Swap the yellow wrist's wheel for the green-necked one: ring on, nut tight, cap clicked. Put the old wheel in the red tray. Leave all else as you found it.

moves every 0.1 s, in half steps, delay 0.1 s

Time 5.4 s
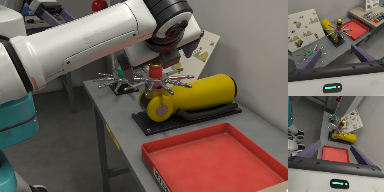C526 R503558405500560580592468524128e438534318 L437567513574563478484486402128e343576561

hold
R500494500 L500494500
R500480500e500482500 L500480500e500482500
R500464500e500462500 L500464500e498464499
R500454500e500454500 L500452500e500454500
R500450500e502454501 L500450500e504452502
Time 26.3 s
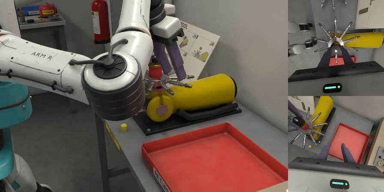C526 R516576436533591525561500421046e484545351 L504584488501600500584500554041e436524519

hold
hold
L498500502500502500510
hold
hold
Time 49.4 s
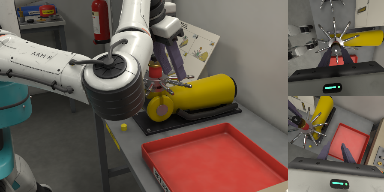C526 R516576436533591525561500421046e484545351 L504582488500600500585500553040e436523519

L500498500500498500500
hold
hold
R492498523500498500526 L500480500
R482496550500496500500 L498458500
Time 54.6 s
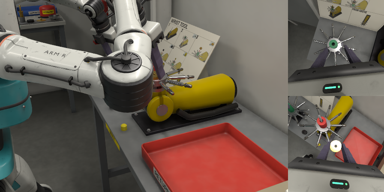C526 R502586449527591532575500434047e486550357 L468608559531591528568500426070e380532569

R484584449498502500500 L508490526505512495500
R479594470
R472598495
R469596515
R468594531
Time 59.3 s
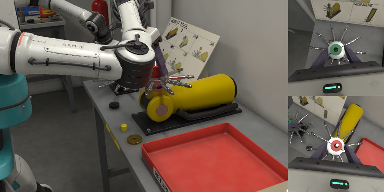C526 R505594489532590531570500428072e489553396 L470624563534590528564500423070e381538569

R500500500500500500460 L500500500500500500460
R500500500500500500460 L500500500500500500460
L500500500500500500460
R500500500500500500460 L500500500500500500460
R500500500500500500460
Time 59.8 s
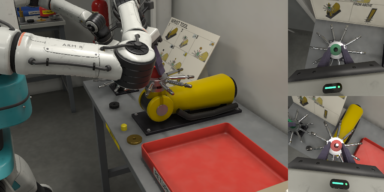C526 R505594488532590531570500428041e489553396 L470624563534590528564500423041e381538569

R500496500500500500490
R500474500500500500490
R500448500500500500490 L500496500
R500418502 L500476500
R498400500 L500450500
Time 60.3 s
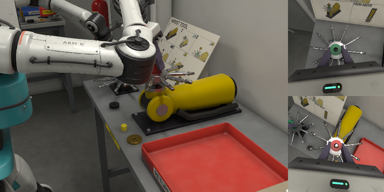C526 R505586489531590530570500428041e490549397 L470623563533590528564500423041e380538569

R496398499 L507422497500504498500
R498402498 L506408489500506498500
R499408496 L516406474501510496500
R504410490502502498500e500444502 L527406460503514496500e515466494
R515420468502506498500e502438476 L531408446502518498500e526464492
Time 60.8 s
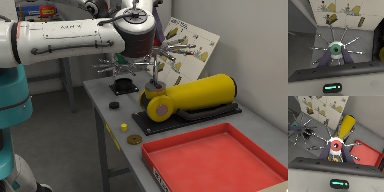C526 R505564488531590530570500428041e490538401 L473605560535590525559500419041e379533569

R530432440502510498500e505438446 L534408439500518498500e530462489
R540460415500512498500e508466424 L535412435500520498500e535464485
R546486406500514498500e507496418 L537412433501522496500e535462484
R548514405500516500500e506518416 L536414431501522496500
R546530406500516500500e502528417 L534416431500522498500
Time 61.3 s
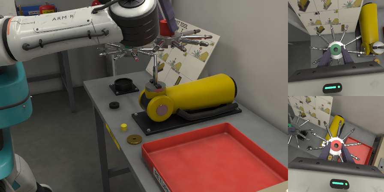C526 R515554469535590527562500421041e491527386 L482582543539590518542500409041e388523565

R543542410500516500500e497532420 L534418429500522498500
R540550415500518500500e492536424 L534420427502522498500
R540554419500518500500e487532429 L535422423501522496500
R537558421500518500500e484532435 L533428420501522496500
R537562423498518500500e482530438 L534438414500522498500
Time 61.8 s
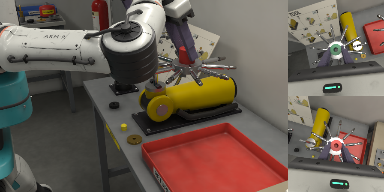C526 R528571444539590521547501411041e489538361 L493561521542590509520500402041e402511555

R535564425498516500500e478526438 L537448409500520498500
R534566427500516500500e475530441 L536466405500518498500
R532568430500516498500e476532451 L534484402501518496500
R529574436500516500500 L529504408500516498500
R528576442500514500500 L523518423498512498500
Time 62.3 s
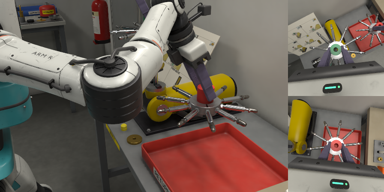C526 R538592424541590515532501405041e482547347 L503555495543590502503500400041e417507541

R522578451498512500500 L512528451498508498500
R514576462498510498500 L504526478
R508560479500506498500 L498514498
R501542492500504500500
R496516499
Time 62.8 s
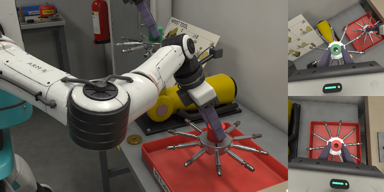C526 R543613416542590511525500403041e478553342 L506562488543590499499500400041e421510539

hold
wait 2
L496492499
hold
L494490499
R496488501 L492490499
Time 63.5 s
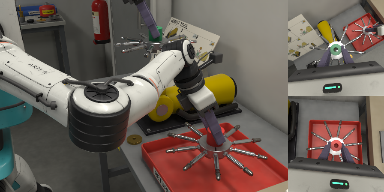C526 R542614416542590511525500403041e478554342 L505562488543590499499500400041e420510539

L494490499500500498500
hold
hold
hold
R499510496 L494502499
R499530492 L494514497
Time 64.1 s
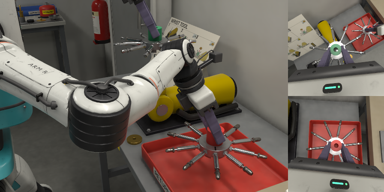C526 R542613416542590511525500403041e478554342 L505562488544590499499500400041e420510539

R498544489 L496522497
R499542496500500498500 L496522497
R496538499 L496534499
R496530501 L496546501
R496522499 L494558499500502500500
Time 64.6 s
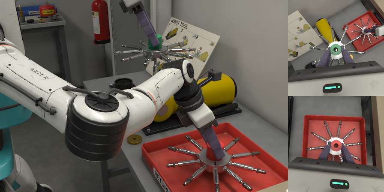C526 R543627415542590511525500403041e477558342 L505572488544590500499500400041e421515540

R496514499 L496560499
L496558499
R498496500 L496552499
L496536499
L496522499
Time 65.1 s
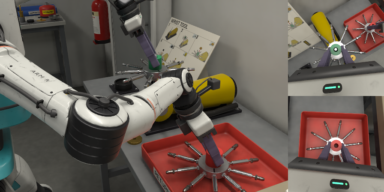C526 R543630415543590511525500403041e477559343 L505588488544590499499500400041e422522542

L496514499
L496512499e502502498
L496504499e500498500
Le498496502
hold
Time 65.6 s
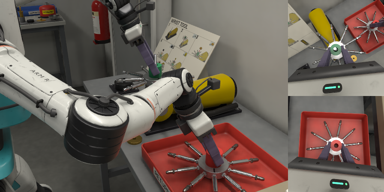C526 R543630415543590511525500403041e477559343 L505594488544590499499500400041e423524542

hold
R498492500 L498492500
hold
hold
hold
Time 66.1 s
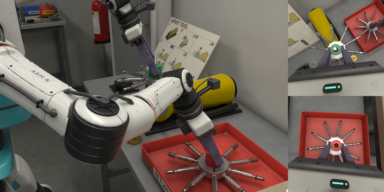C526 R542630415543590511525500403041e477559343 L505594488544590499499500400041e423524542

R496492499 L496492499
hold
R498492500
hold
R498492500500500498530 L496492499500500500525
R500498500500500500500 L498498500
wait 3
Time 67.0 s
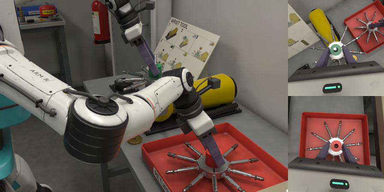C526 R543629415543590511525500403072e477559343 L505593487544590499499500400066e423524542

hold
hold
R492490499 L492492501
R483470495 L484474501500498500500
R470454497500496500500 L471460503500490502500
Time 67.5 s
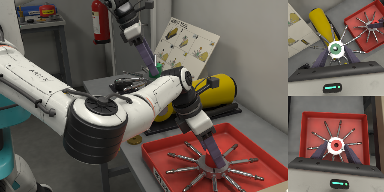C526 R541627414543590511525500403071e476558341 L503591488544590500499500400066e422523542

R455450501500490500500 L457458505499480506500
R433460515500484502500 L435468512499466508500
R414474532500480502500 L412480518498452512500
R406490551500476502500 L399494524498442514500
R407506562498472502500 L396504529495436515500
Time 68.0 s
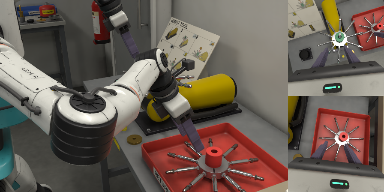C526 R522618421540590518540500408071e474555337 L484583492535593512535499406066e417515545

R412516569497472504500 L399518536491432517500e477488516
R413520573499472504500 L404530543489428516500
R415520575500472502500e521522544 L413544546488424514500
R415524573500472502500 L427558551486424512500
R419526572500474502500 L445572552484426512500
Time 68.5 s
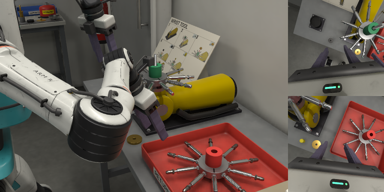C526 R498623441533591526563500422071e479562348 L459593504512598517586499449066e409517553

R418530568500476502500 L464580549484426510500
R432528558500482502500 L483586542485428506500
R448522542500488502500 L502592535486432502500
R470514523500492500500 L517592529486440500500e490548513
R488506510 L529586523488448498500e499542504
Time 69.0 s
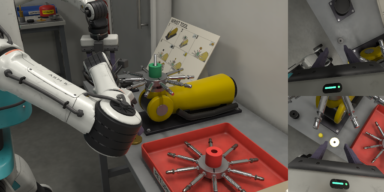C526 R482629454528591530574500432071e481570360 L456614514499600507600500507066e403529559

L532572517490458496500
L529554511494472497500
L519530505496484497500
hold
hold
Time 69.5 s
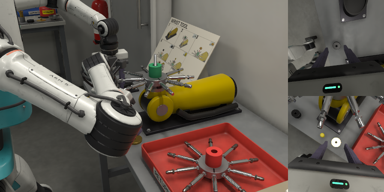C526 R482630455528591530574500433071e481571361 L462629517500600500593501536066e404538559

hold
L500500502
hold
L500500500
hold
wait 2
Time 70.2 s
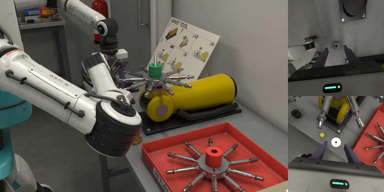C526 R482630455528591530574500433071e481571361 L462629517500600500593500536066e404538559

R500502500
R502504500 L502500500
hold
L502502498
hold
L500500500
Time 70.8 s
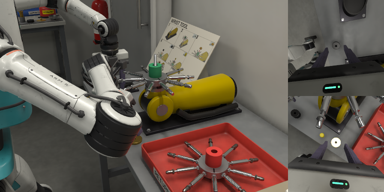C526 R482630455528591530574500433071e481571361 L463630517500600500593500536066e405539559

R502504500 L500504502
R507520507 L500522502
R510536512 L500540502
R510540514 L500544502
R510536512 L500540500
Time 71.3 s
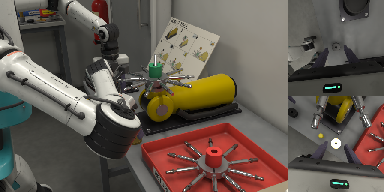C526 R484637457528591530574500433071e480573363 L463637517500600500593500536066e405542558

R511530510 L500534500
R509524510 L500528500
R503514505 L500516500
hold
R500500500
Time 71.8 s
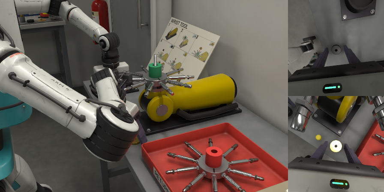C526 R486642459528591530574500433071e479575364 L463643517500600500593500536066e406545558

hold
R500500500500500500460
R500500500500500500460
R500500500500500500460
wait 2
R500500500500500500460
R500500500500500500490
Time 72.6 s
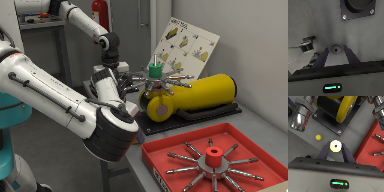C526 R486642459528591530574500433047e479575364 L463642517500600500593500536066e406545558

R500500500500500500490
R500494500500500500490
R500478498
R501458492e511476496
R506442479
R509432467
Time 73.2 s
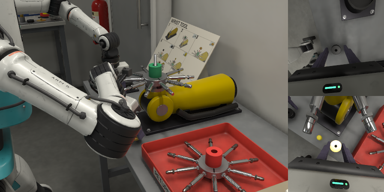C526 R486634457528591531574500433047e481571362 L463642518500600500593500536066e406545558

R514424454
R516418450
R518412454
R520406463
R522402477
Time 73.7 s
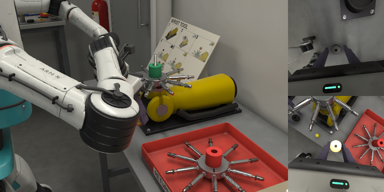C526 R490611445528591531574500433047e481558350 L463642517500600500593500536066e406545558

R523400496500498500500e514448500
R523404518
R524408538
R523418558
R521428570500498500500
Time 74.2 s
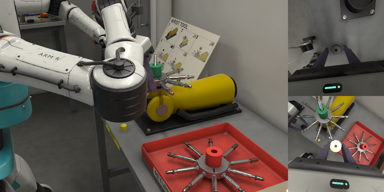C526 R496585451527591531575500434047e488547359 L463642517500600500593500536066e406545558

R519434578
R519440582
R520446586
R520452590
R517466592
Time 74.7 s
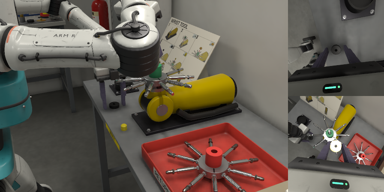C526 R502570474526592530575500434047e492538385 L463642517500600500593500536066e406545558

R516484588
R512508565
R508526540
R505536517
R501532504500498500500
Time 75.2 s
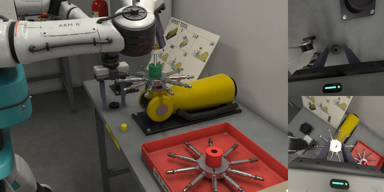C526 R505571489527591531575500434047e491536398 L463642517500600500593500536066e406545558

R500520500
R498506500500500500500
hold
R500498498
hold
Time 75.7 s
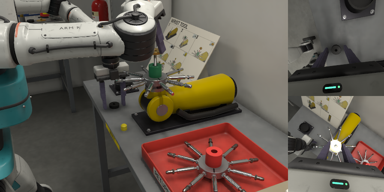C526 R505575489527591531576500435047e491539397 L463642517500600500593500536066e406545558

hold
R500500500
R500502502
R500506502
R500508500
R500510500
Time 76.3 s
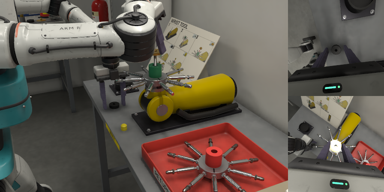C526 R505576489527591531576500435047e491539397 L463642517500600500593500536066e406545558

R500512500
R500514500
R502514500
R500510500
R500510502
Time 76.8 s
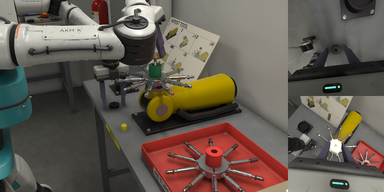C526 R505579489527591531576500435047e491541397 L463642517500600500593500536066e406545558

R500510502
R500510500
R500512500
R500512500
R500510500
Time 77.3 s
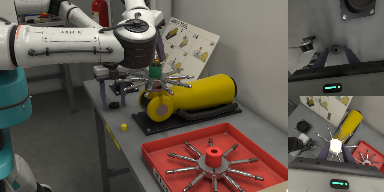C526 R505583489527591531576500435047e491543396 L463642517500600500593500536066e406545558

R500510502
R502510502
R502510500
R500510500
R500508500
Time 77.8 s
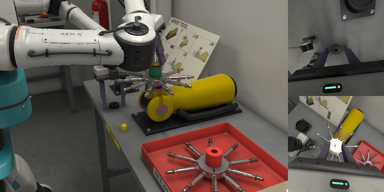C526 R505586489527591531576500435047e491544396 L463642517500600500593500536066e406545558

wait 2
R502502502500500500525 L500500500500500500460
L500500500500500500460
L500500500500500500460
L500500500500500500460
L500500500500500500460
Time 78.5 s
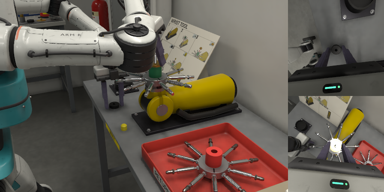C526 R505586489527591531576500435057e491544396 L463642517500600500593500536040e406545558

R498500500
R497492495 L500492500
R492474489 L500474500
R483462479500502500500 L502450502500498500500
R468466462500504500500 L501430504500496500500e490460509
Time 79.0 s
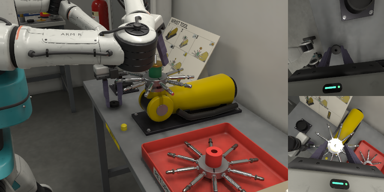C526 R504584488527591531576500435072e491543395 L463640517500600500593500536040e406544558

R452484447500506500500 L503414505500496500500
R437510437500508500500 L507402505500494502500
R430530436500510500500 L512396502500494502500
R425540439498512502500 L519394497500494502500
R424548443498512502500 L524396490502492500500
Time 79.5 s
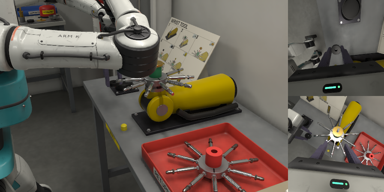C526 R488583473530591530571500429072e492545384 L465613518500600500591500541040e403530559

R425556449498512502500 L533398483500492500500
R430566460500512502500e498514498 L540402476500492500500e532450469
R443582478500512502500e499512508 L548410467500492502500
R462592496498512502500e492536523 L556416459500492500500
R478598513498512502500e487554528 L563424452500492500500
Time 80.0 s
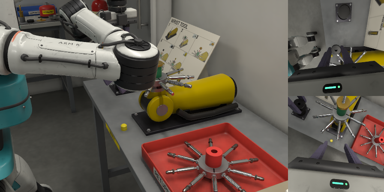C526 R470601463533591526562500421072e491552385 L475586512500600500588501548040e413518550

R491598527500510502500 L565432448500492500500
R504592537500508500500 L570440445500494498500
R512580538500508500500 L573448441500494498500
R513562531 L575464437500494498500
R509540522502502500500 L570484443502494498500
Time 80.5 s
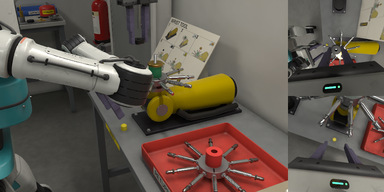C526 R470626471534591521554499416072e486565393 L494569496499600499585501553040e429512526

R504518511 L552512458
L530532477501498496500
L513538492
L504532499
L502518500
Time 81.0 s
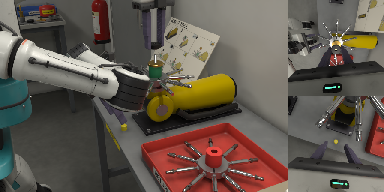C526 R471630473534591522554500416072e486566393 L504574488500600500583500555040e435516517

hold
hold
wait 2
L500502500
L500506500
L500510502
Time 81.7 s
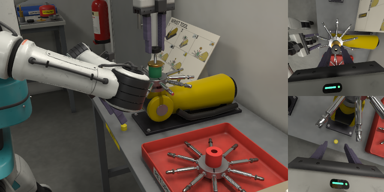C526 R471629473534591522554500416072e486566393 L504576488500600500583500555040e435516517

L500512500
L500512500
L500512500
L500512500
L500512500
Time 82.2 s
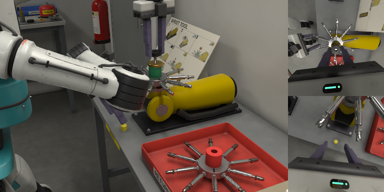C526 R471629473534591522554500416072e486566393 L504579488501600500583500555040e435517518

L500512500
L500512500
L500510502
L500510502
L500510500
